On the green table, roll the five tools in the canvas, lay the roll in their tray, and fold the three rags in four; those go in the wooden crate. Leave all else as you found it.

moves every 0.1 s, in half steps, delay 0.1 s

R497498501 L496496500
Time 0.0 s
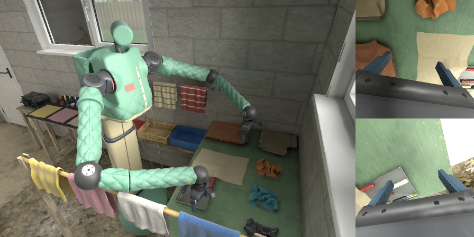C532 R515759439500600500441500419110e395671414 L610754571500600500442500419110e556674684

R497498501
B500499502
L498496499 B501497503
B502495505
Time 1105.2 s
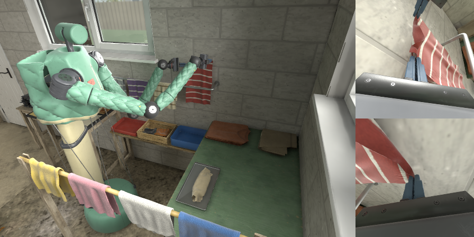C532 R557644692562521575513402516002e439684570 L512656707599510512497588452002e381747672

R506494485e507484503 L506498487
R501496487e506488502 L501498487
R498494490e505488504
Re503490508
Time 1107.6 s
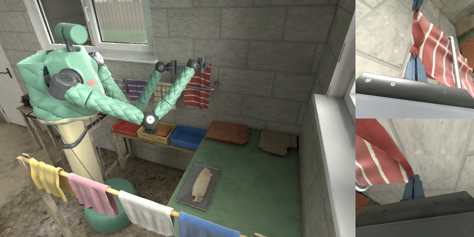C532 R551644670562521576513402516002e437693553 L507656690598512514494593463002e378749665

R477498451 L481498459508500501500e492502477
R477502451 L482500462510500502500e492502483
R479504454 L481502463510500502500
R479512452 L481506463510500502500
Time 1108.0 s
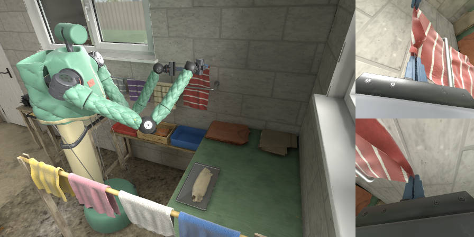C532 R546645661562521576513402516002e434697545 L504657683598512515493595470002e375750661

R479516454 L482510462512500503500
R477520451 L482514462512500503500
R477524453 L482518462512502503500
R479530454 L481520463512502503500
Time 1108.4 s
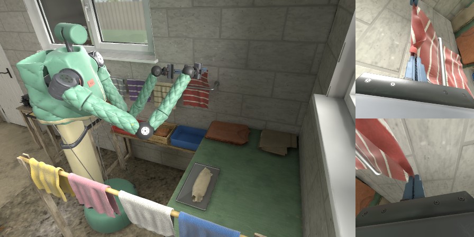C532 R542649651562521576513402516002e431702536 L500660675598513516491597477002e371752659

R478528456e477526468 L483522464512500503500
R479530458 L484522467510500502500
R482530462 L483524469510500502500e475508487
R484532462 L484524471510500502500e478508486
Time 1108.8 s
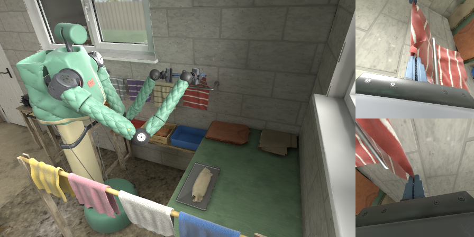C532 R538657641562521576513402516002e424710526 L497665667598514517489598486002e362754657

R483534464500502500500 L487526470507500503500e476506485
R483538464 L486528472506500502500e473506486
R484538467501502498500 L486528472506500502500e472506488
R483540469 L485532474506500502500e472508488
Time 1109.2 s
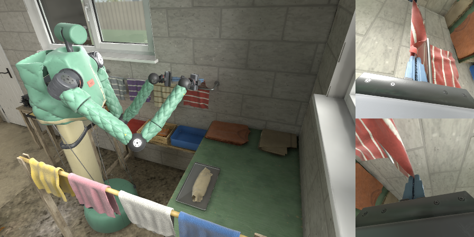C532 R535664635562521575513402516002e420714522 L495671662597515517487599490002e357756655

R485542470500502500500 L486532477506500501500e472506490
R485546474 L487536479506500501500e469506491
R487546479500502500500 L489534484506500502500
R491548485 L492536488506500502500
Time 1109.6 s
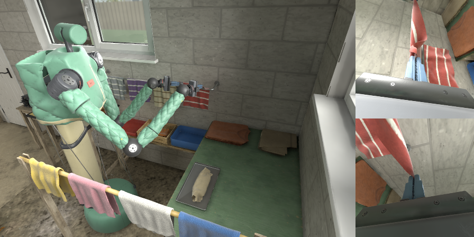C532 R533674629563521575514402516002e413719516 L493678657597515518486599494002e349758653

R493546491498504499500 L492534492506500502500
R495546496 L494534498
R496546500 L496536500504500502500
R497544501500502500500e484516506 L497536501506498502500
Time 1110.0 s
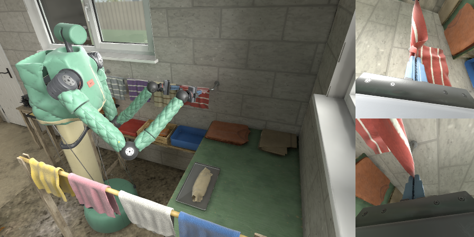C532 R532684627565521573514402516002e408724514 L492686656597516519484599497002e343759653

R497546501e483518510 L496536500506498502500
R495548502500502500500 L496536500504498502500
R496548500 L496538500504500502500
R496550500500502500500 L496540500506500502500e482500497
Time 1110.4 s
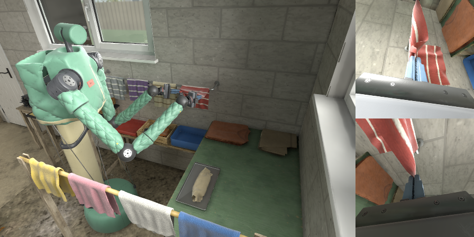C532 R532696627566521573514402516002e402728514 L492695656597517520483598501002e336760654

R497550501500502500500 L497538503506498502500e483500495
R497550503500504500500 L497538501504498502500e485500494
R497548501 L497536501504498502500
R497532501 L497524501
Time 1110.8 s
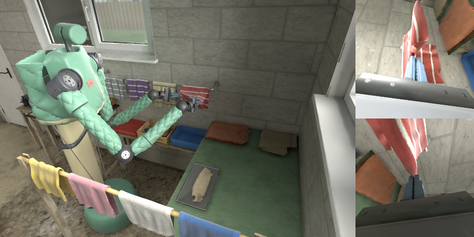C532 R531705627567521571515402515002e399731515 L491703656596517521482598504002e332760653

hold
L497498501
hold
hold
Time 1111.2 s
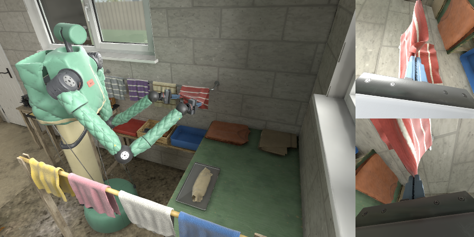C532 R531708627567521571515402515002e398732515 L491705656596518522481598504002e330760653

hold
R497496503 L497498503
R498496506 L496498505
hold
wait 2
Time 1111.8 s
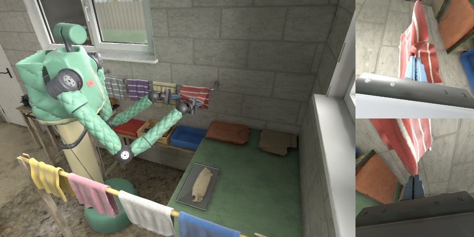C532 R531708627567521571515402515002e398732515 L491705656596518522481598504002e330760653

R498520506 L498516506502498501500
R499546513498502499500 L500534511504498502500
R499558517e492514525 L498542514504496502500
R500554520498504499500e493512527 L499540517504496502500
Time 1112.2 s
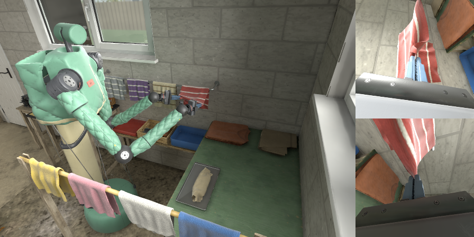C532 R532713628567521571515402515002e397733516 L491709657596518523480598505002e328760653

R500550520499504502500e495508526 L499538517504496502500
R502544520e500504524 L500534515504496502500
R504542521499502502500e503504528 L500532515503496503500
R504540521 L501530518503494503500
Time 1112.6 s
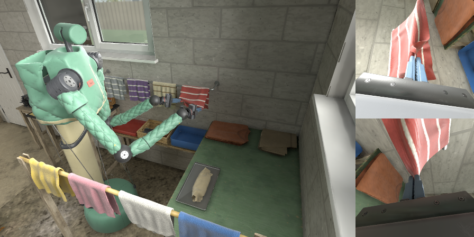C532 R532724632568522570516402516002e395736521 L492717660595518526479598507002e325760653

R503536523498502499500 L502526520
R503532523498502499500 L501524518502496501500
R504530526 L502522520502496501500
R505528528499502502500 L502522520502496501500
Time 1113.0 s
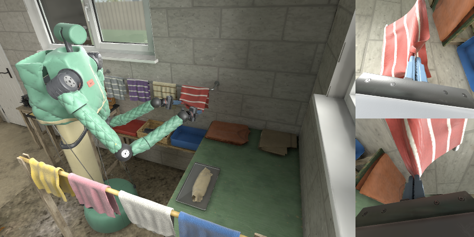C532 R534733638569523569516403516002e394737527 L493724664594520530477597508002e324760652

R507526529 L503520523502496501500
R508524532497502501500 L505518524501496503500
R509522530 L505516524501496503500
R507518534e516494539 L504514526
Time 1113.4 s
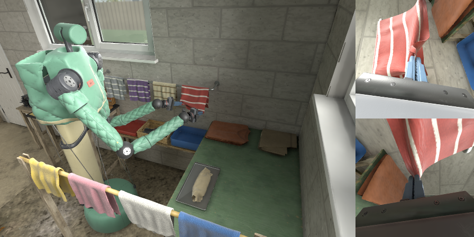C532 R536739643570524568517403517002e395737532 L494728669593520532476597508002e324760653

R509516534500502500500 L504512526502496501500
R509512534 L504508526502496501500e518500499
R504504521 L502504516
R499500506
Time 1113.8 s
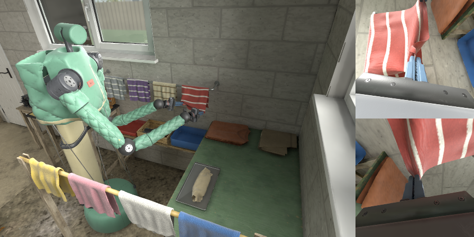C532 R538743651570524567517403517002e397737541 L496732675592521535475596508003e325760654

hold
hold
hold
hold
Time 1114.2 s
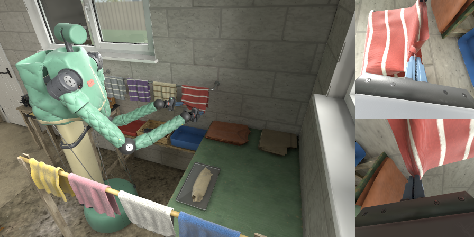C532 R538743651570524567517403517002e397737541 L496732675592521535475596508003e325760654

R499496497 L499496497
hold
L497496497
hold
hold
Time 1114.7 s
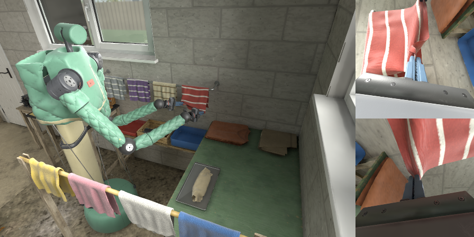C532 R538743651570524567517403517002e397736540 L496732675592521535475596508003e325760654

hold
R498496499500500500533 L498496499500500500533
hold
hold
L496498498
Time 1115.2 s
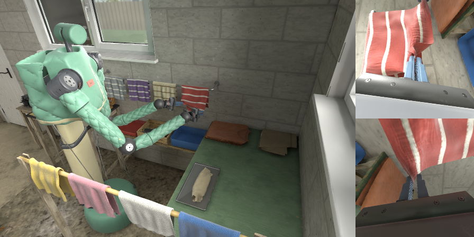C532 R539743651570524567517403517034e397736540 L496732675592521535475596508026e326760654

hold
hold
hold
hold
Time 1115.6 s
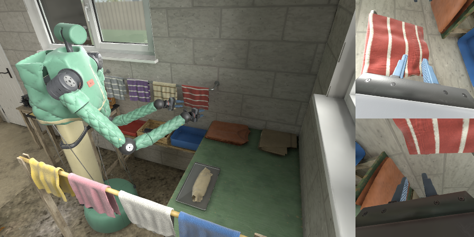C532 R539743651570524567517403517035e397736540 L496732675591521535475596508036e325760654

hold
hold
hold
R493498497 L494498498
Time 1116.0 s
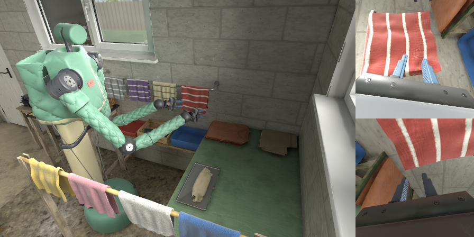C532 R539743651570524567517403517035e397736540 L496732675591521535475596508036e325760654

R490498493 L489498495
R486498487 L482500492
R481496483 L476500490
R475496476 L469498487
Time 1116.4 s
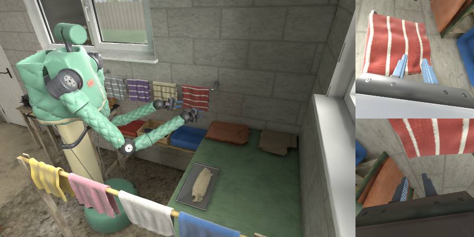C532 R537743649570524567517403517035e396737539 L494732674591521535475596508036e324760653

R471496472 L465492485
R467490471 L460490483
R467484471 L457488484
R474486476 L466486488
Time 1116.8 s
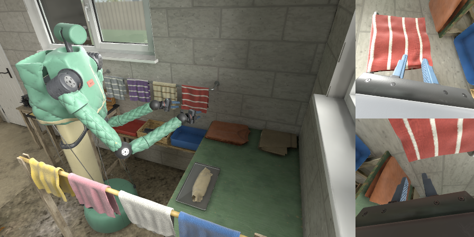C532 R530742643570524567517403517035e390741533 L485731670592521535475596508036e315760650

hold
hold
hold
hold
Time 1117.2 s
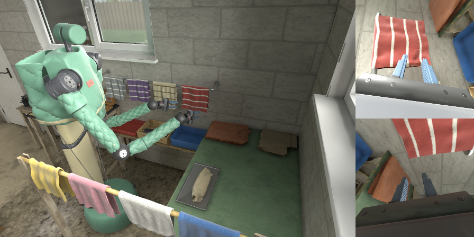C532 R529741642570524567517403517035e388741531 L484730670591521535475596509036e313759650

hold
hold
R494494499
hold
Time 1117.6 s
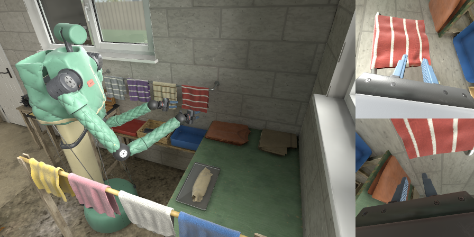C532 R529741642570524567517403517035e388741531 L484730670592521535475596508036e313759650

hold
hold
hold
hold
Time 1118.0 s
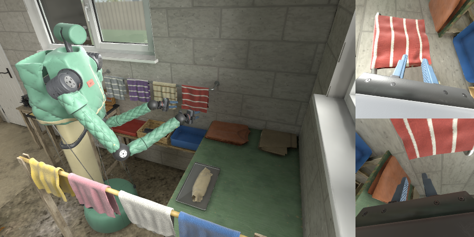C532 R529741642570524567517403517035e388741531 L484730670591521535475596508036e313759650

hold
hold
R483482473500506500540e479512504 L490486487498504499540
R471470446499510502540e451526503 L485474474496508500540
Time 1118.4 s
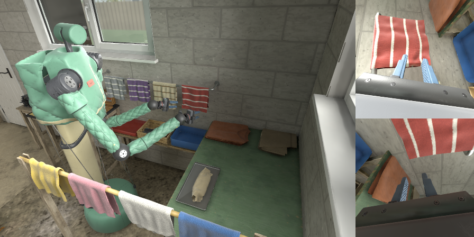C532 R528741641570524567517403517035e388741531 L484730670592521534475596508036e313759650

R462464431499514502540e440530498 L482466466494510499540
R462460431500514500540e445526496 L484466467494510499540
R464462432500514500540e447524497 L486470468494510499540
R466464431500514500535 L486468468496510500524
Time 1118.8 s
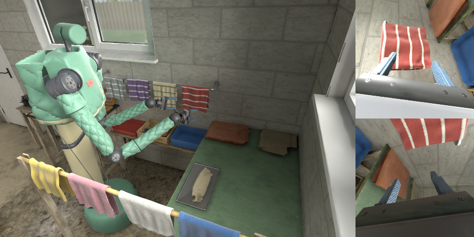C532 R521734628576525560520403516075e376748531 L480724663594522527475597506096e312759653

R468466434500514500500 L485470470496508500500
R466464433500514500500 L485468470494508499500
R464464432497514501500e456516501 L486468468494510499500
R464464432497514501500 L485468470494510499500
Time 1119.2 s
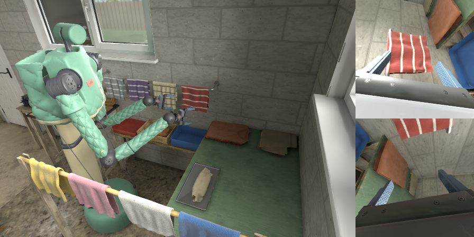C532 R513726612582526551522404514110e362753529 L477717656595523519476597503110e312760656

R463464434500514500500 L483468469494510499500e510502507
R463464434500516500500 L483468469494510499500e511502505
R464464432500516500500 L485468470494510499500e512502507
R466464433500514500500 L485468470494510499500
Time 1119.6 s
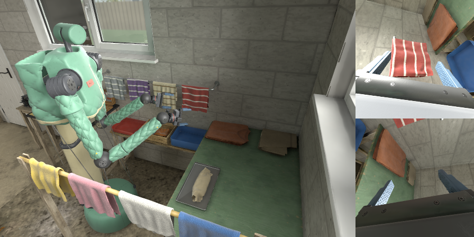C532 R507720599586527543524404512110e355755529 L475712650596524513476597501110e312760657

R464464432499514502500 L483466469494510499500
R468466438499512502500e473504497 L486470472496508500500
R478478460500508500500e484504502 L490480483497506501500
R490490487e497502501
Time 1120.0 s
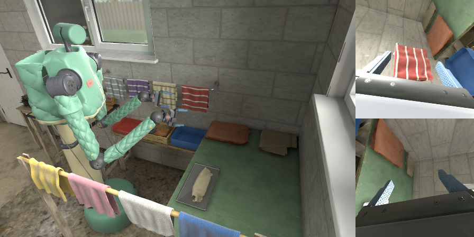C532 R500713585590528535526404510110e346757528 L472706644597524505476597499110e314760659

Re506500502
hold
hold
hold
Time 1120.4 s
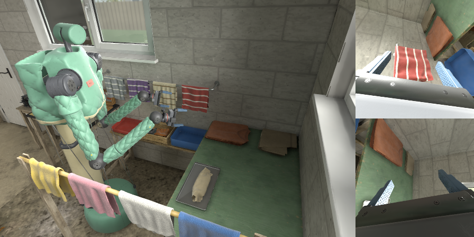C532 R500713585590528534526404510110e346757528 L472706644597525505475597499110e314760659

hold
R497498501
hold
hold
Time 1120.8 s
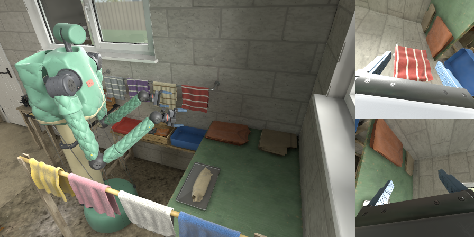C532 R499713585590527534526404510110e346757528 L472706644597524505476597499110e314760659

hold
hold
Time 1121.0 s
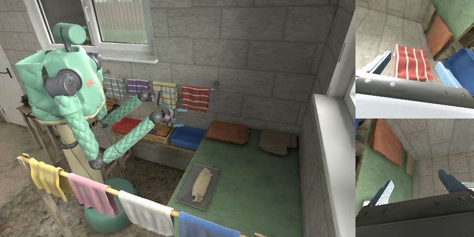C532 R500713585590527534526404510110e346757528 L472706644597525505476597499110e314760659

hold
hold
hold
hold
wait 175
done
